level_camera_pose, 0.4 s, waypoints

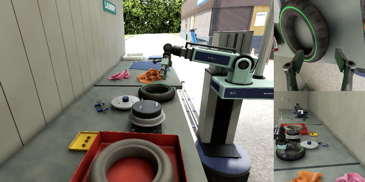R 183 327 1126, -24 82 -53, 35 58 74, 70. Base. Camera 429, -1 36 93, 100 3 0
R546582532476582447535558574070 B500500500

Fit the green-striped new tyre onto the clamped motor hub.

R541597524476582448535557574070
